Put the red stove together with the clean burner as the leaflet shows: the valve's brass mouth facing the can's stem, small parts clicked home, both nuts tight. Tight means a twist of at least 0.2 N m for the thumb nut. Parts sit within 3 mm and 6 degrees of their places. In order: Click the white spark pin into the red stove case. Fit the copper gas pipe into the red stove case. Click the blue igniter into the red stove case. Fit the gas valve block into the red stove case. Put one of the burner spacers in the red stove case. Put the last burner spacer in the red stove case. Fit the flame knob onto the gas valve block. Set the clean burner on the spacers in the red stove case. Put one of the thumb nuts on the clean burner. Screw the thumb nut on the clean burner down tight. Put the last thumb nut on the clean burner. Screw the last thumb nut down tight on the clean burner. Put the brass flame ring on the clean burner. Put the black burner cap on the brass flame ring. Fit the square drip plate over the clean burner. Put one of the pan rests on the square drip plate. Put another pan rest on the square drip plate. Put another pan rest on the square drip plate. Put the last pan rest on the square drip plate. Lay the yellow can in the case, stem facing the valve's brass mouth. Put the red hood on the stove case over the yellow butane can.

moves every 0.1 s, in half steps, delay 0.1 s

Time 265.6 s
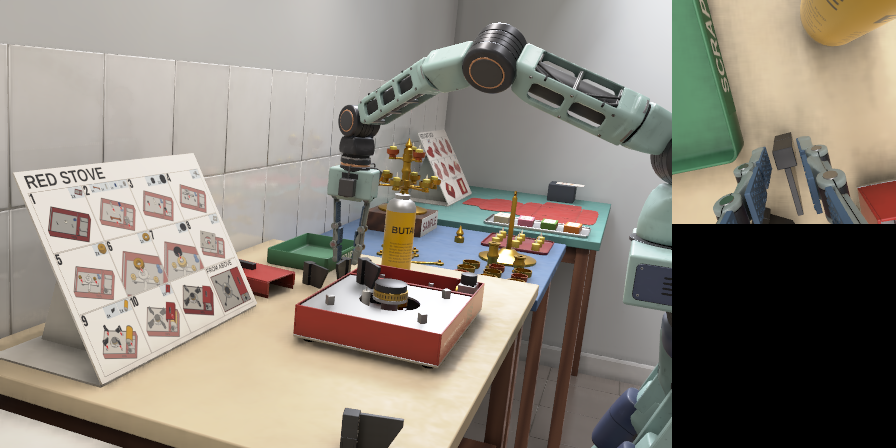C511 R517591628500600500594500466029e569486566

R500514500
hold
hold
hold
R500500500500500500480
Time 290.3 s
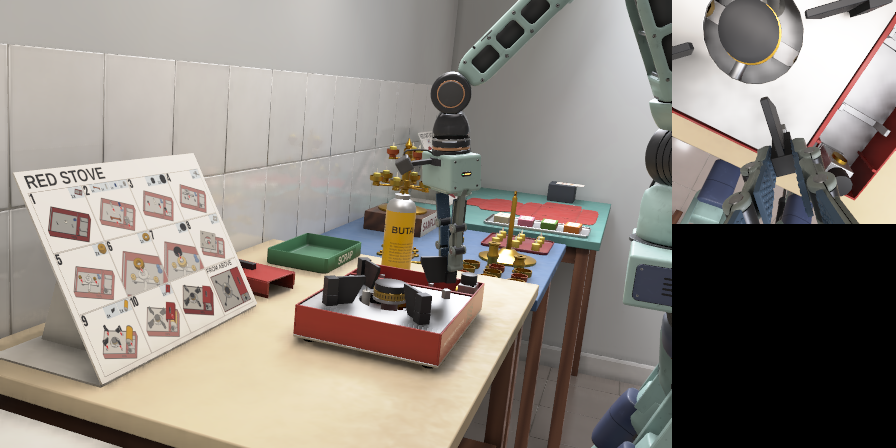C511 R559570556512599505462500593018e611438538

R497508499501500497500
R497510499
R497510499
R497508499
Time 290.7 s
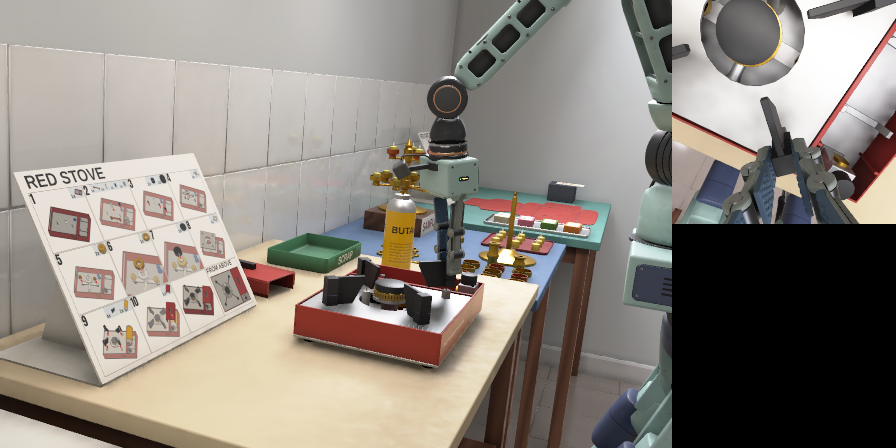C511 R558572555513599506462500593018e608440537

R500508500
R500510500
R500510500
R500510500
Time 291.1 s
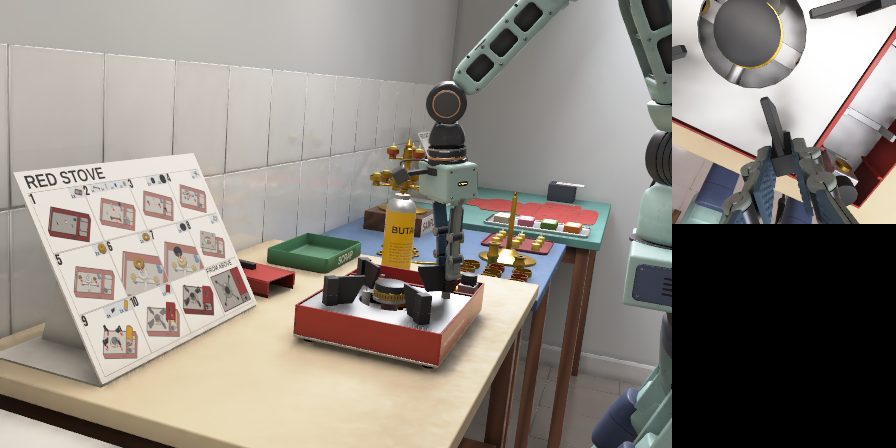C511 R558574555513599506462500593018e607441537

R500510500
R500510500
R500510500
R500510500
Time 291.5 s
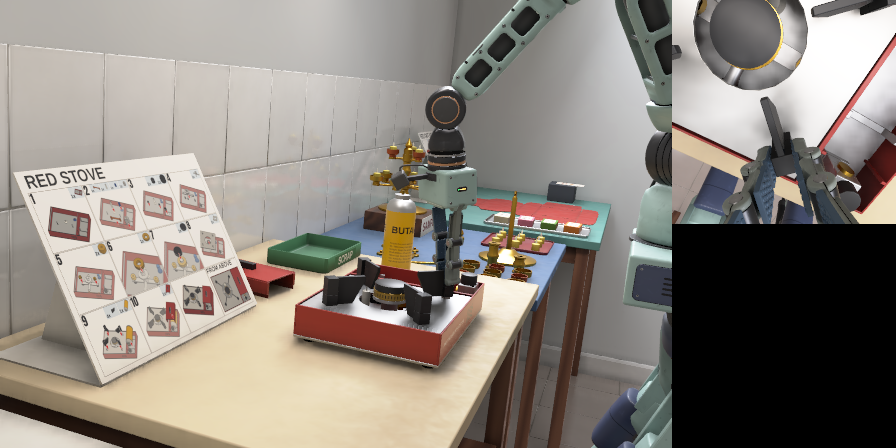C511 R558577555513599506462500593018e605441537

R500508500
R500504500
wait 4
R500500500
hold
hold
hold
R500500500500500500540
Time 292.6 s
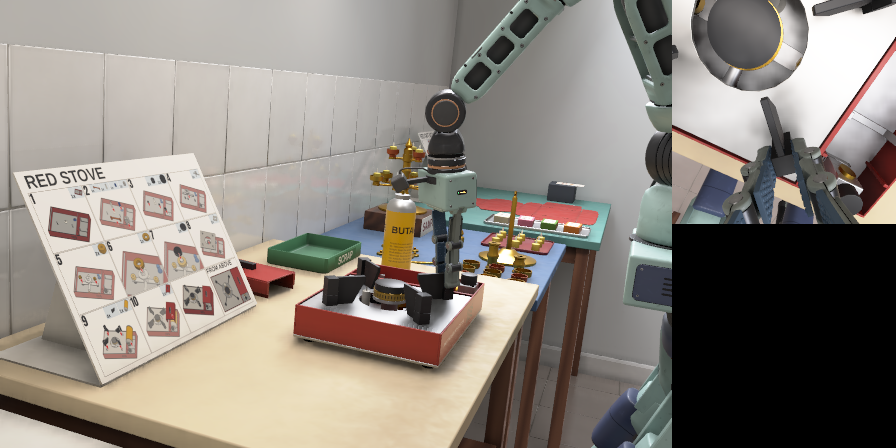C511 R558577555513599506462500593018e605442537

R500500500500500500540
R500500500500500500540
R500500500500500500540
R500500500500500500540
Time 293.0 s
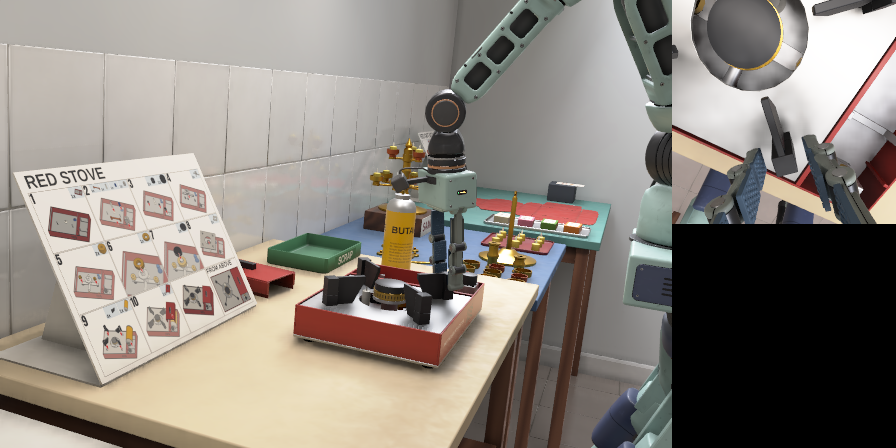C511 R558577555513599506462500593053e605442537

R500500500500500500528
hold
hold
R500496500
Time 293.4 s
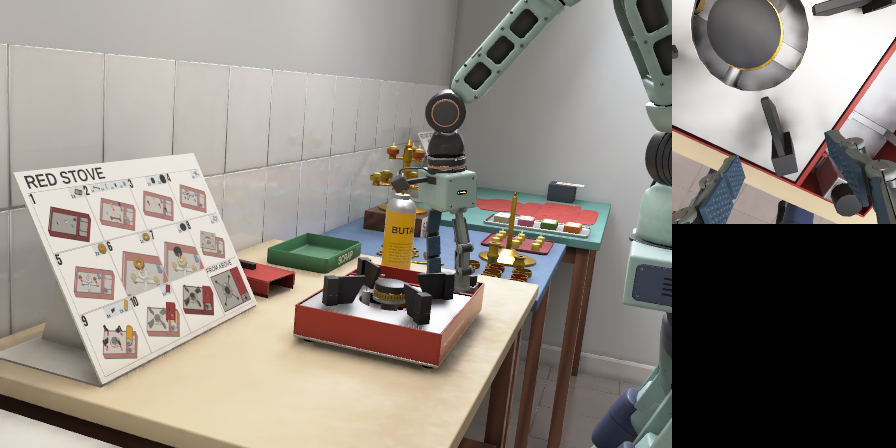C511 R558577555513599506462500593081e605442537

R500480500
R500460500500502500500
R500438500501504502500
R501424504499510504500
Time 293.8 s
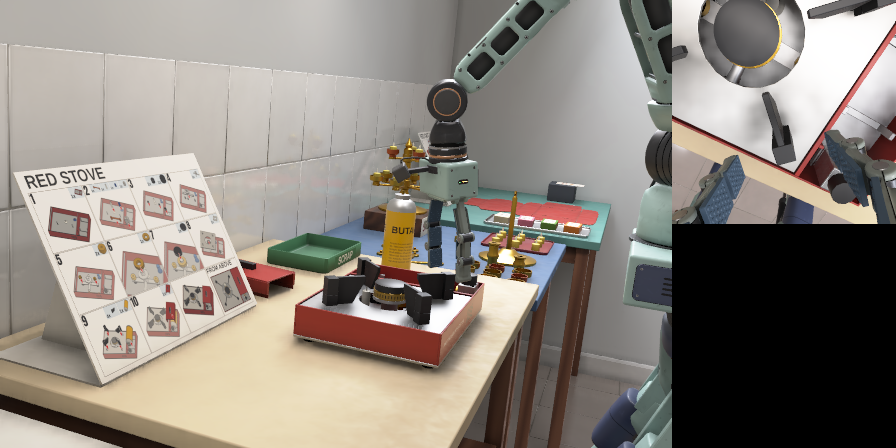C511 R558569555512599506463499593081e611438538

R505428522499530515500
R510442543495548525500
R513462561490556528500
R514480569488558529500
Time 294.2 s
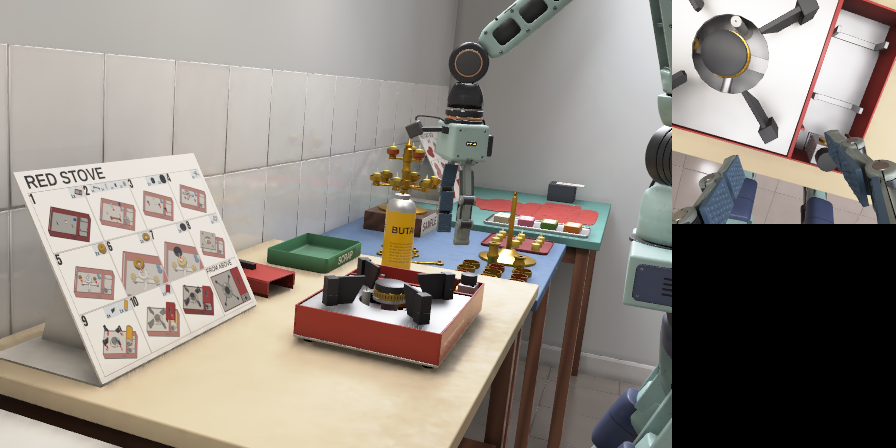C511 R560557563497600500493499600081e628431545

R516490575484560528500
R518494574481558527500
R516498577479556526500
R516502575476554524500
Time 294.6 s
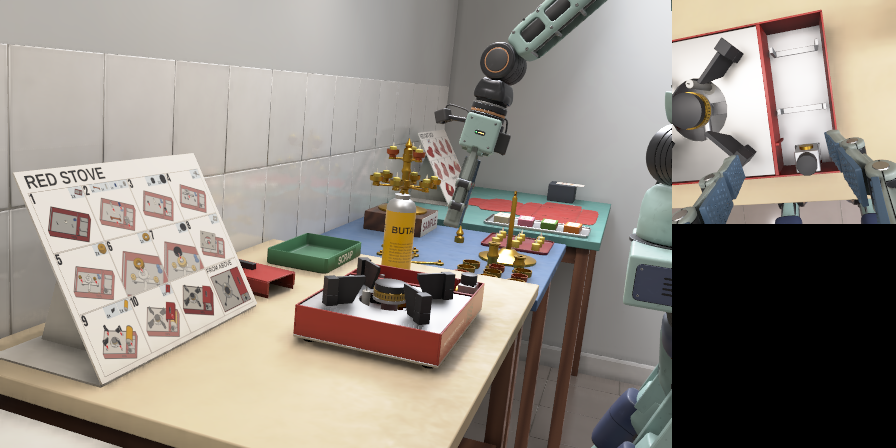C511 R563555579475597493535516592081e638429552

R516504575474554523500
R516506575471554522500
R515508573467552521500
R515510573463550521500
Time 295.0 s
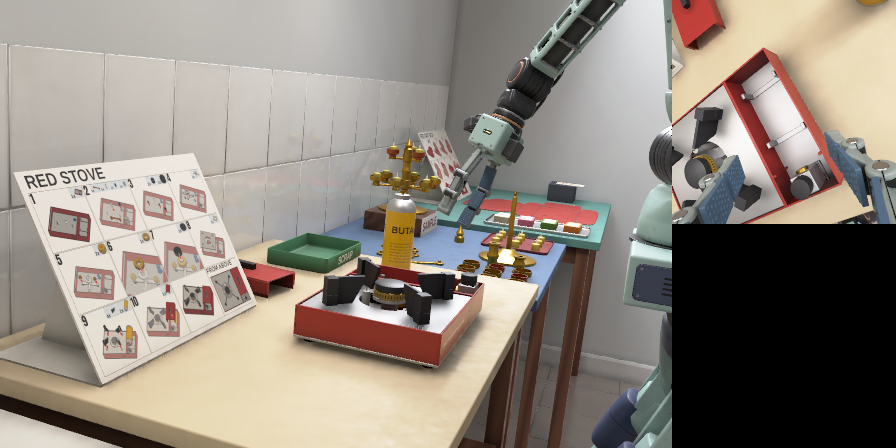C511 R567556593457589487561539569081e637429555

R514510575463548521500e425524547
R514510575461548521500e419534562
R513512573458544520500e423546580
R516516575453542517500
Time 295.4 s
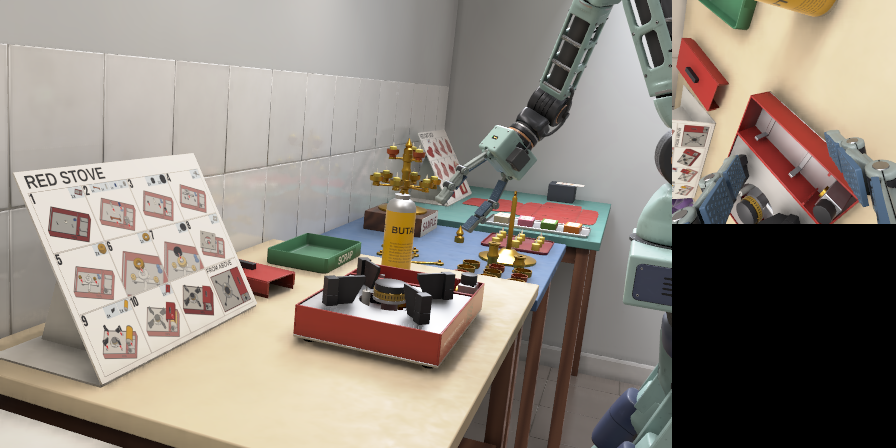C511 R571559611436574481571567523081e617437570

R515516573451540516500
R515518571449538517500
R515520571447536517500
R515520571444532516500
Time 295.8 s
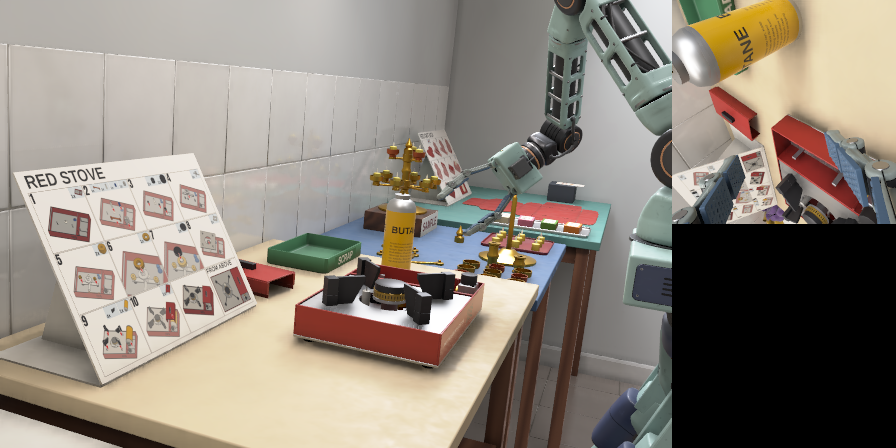C511 R574563627421557476562575475081e609453594

R514522569444530514500
R512524570444528514500
R511528568442524515500
R511532568439520513500e545592588
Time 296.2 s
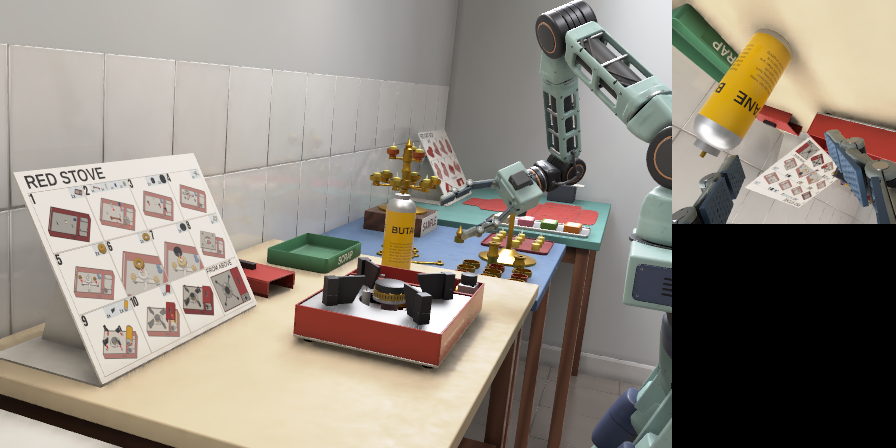C511 R577568642411536472545560434081e613472616

R508534565439518513500e573584582
R503536560441516513500e589582574
R498540553444512510500e578584559
R492540540452508507500e558582542
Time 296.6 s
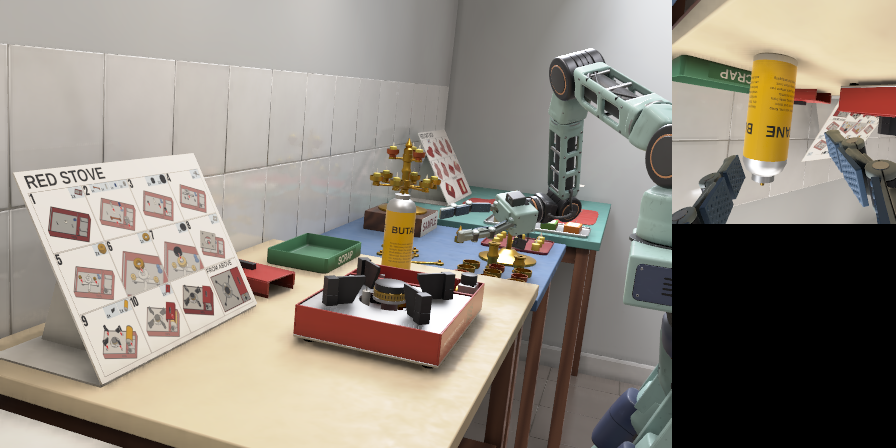C511 R578575654406517470534531411081e626486629

R485538526458506507500e543576530
R482530514466504507500e525560517
R480524504474504504500e511542509
R485516501484502501500e510524505
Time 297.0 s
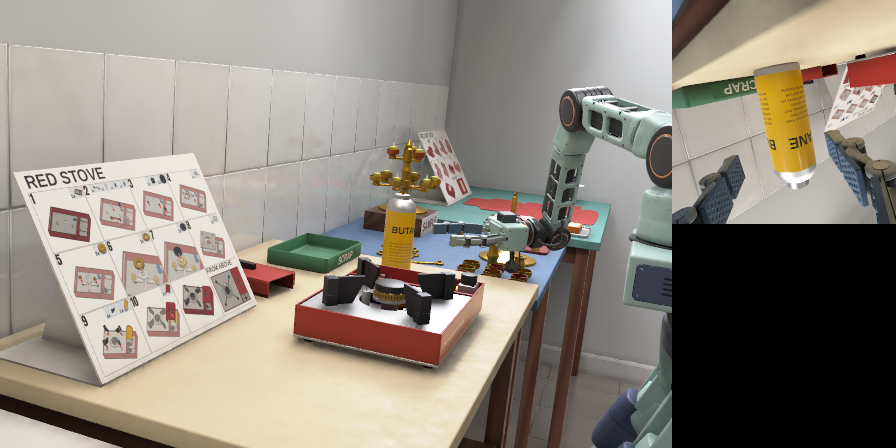C511 R575582659405502470530505405081e636504636

hold
R497502499
R499500498500502500500
hold
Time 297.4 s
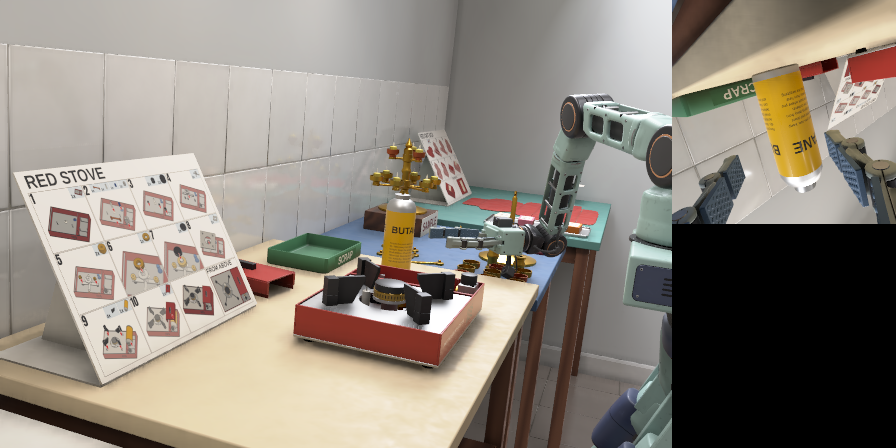C511 R573584659404500471529500404081e637507637

R497500499
R487498492501500497500
R478498484
R473496481501500497500
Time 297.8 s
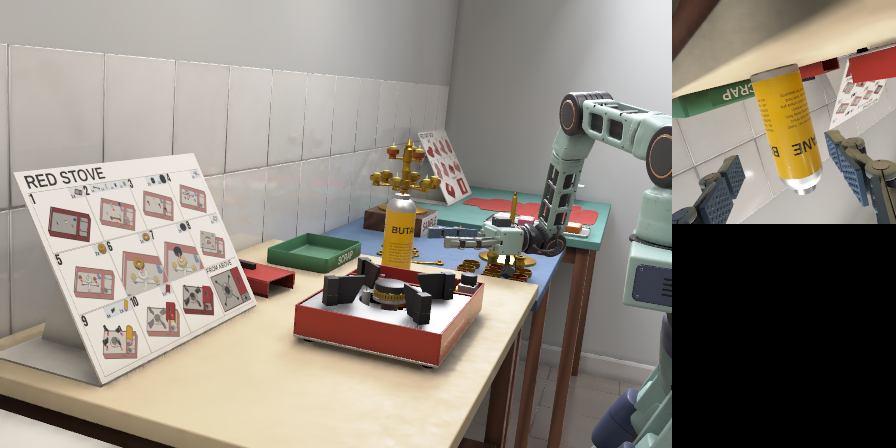C511 R571583657404501471529500404081e635505636

R473496481501500496500
R467498483
R462500485
R458502488
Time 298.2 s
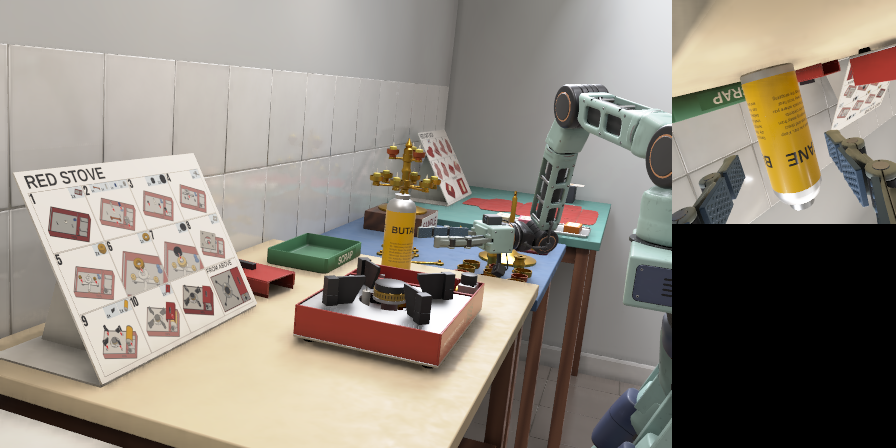C511 R564583653404503471529500404081e631502635

R461500490
R465500488
R467498490
R470498491
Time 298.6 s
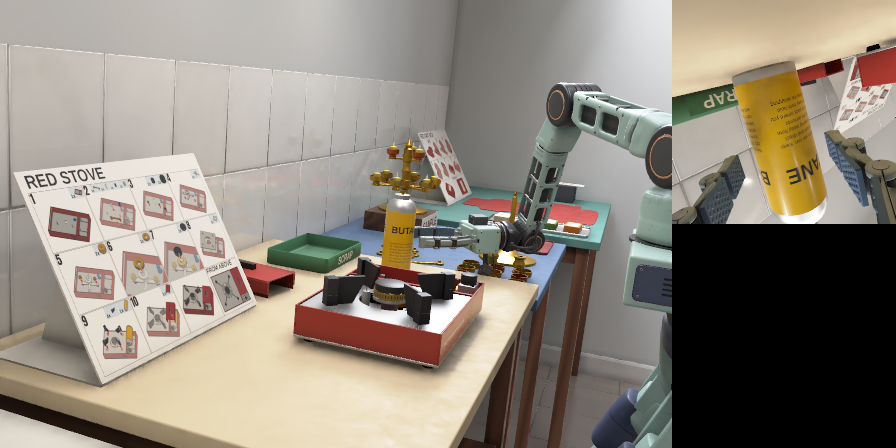C511 R556583651404503471529500404081e628502634

R472500492
R477500493
R484500495
R493500498
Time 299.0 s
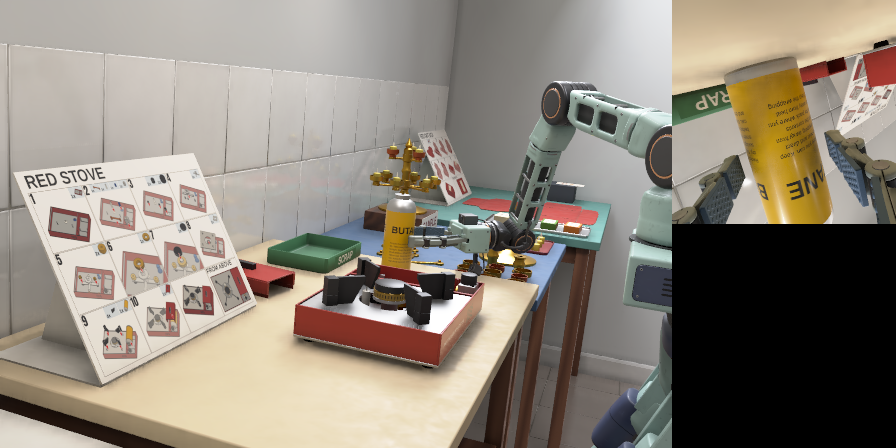C511 R550583650404503471529500404081e625501633

hold
hold
R500500500500500500471
hold
hold
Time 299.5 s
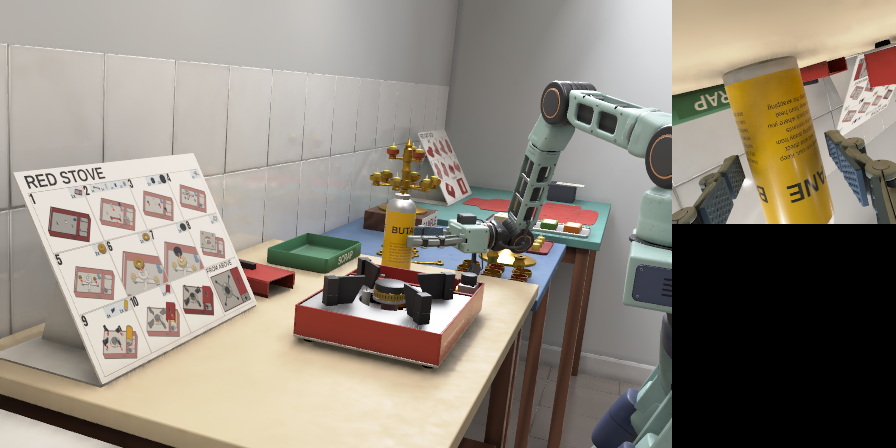C511 R550583650404503471529500404075e625501633

hold
hold
hold
R500498500
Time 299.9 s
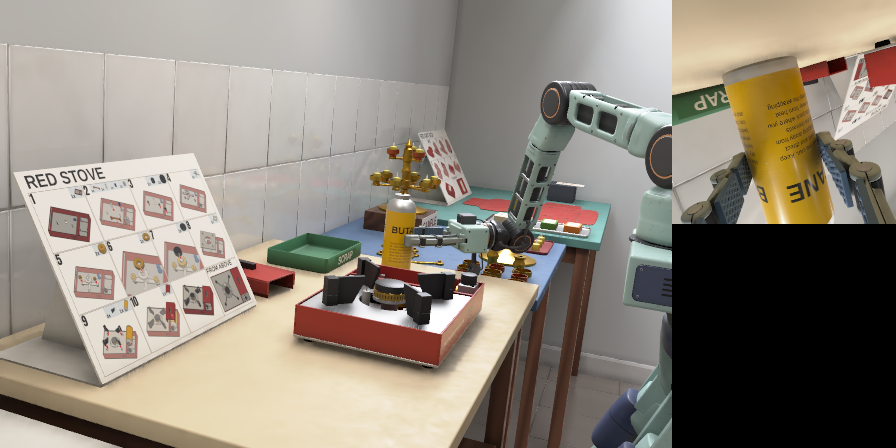C511 R550583650404503471529500404065e625501633

R500484500504500499500
R499468498512500498500
R498458494527498493500
R499454490542494488500e480412464
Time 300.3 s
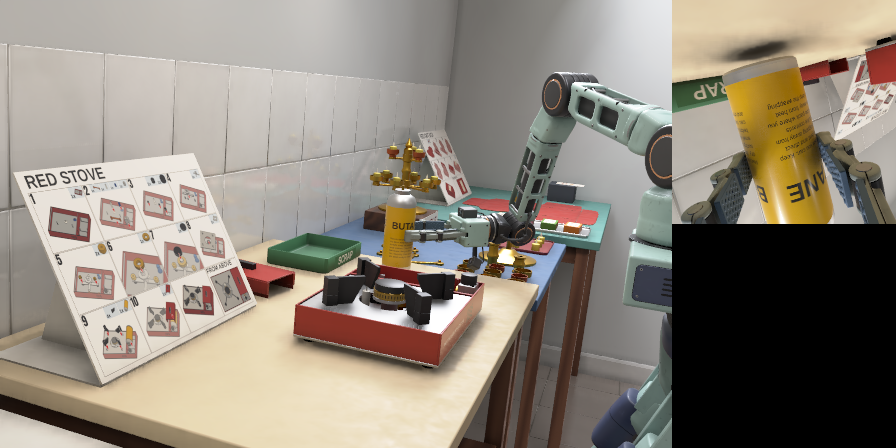C511 R550578649405509472529509405065e624493631

R497452478554490487500e475398449
R496456468558488485500e476396438
R495460458560484485500
R492464450561480482500
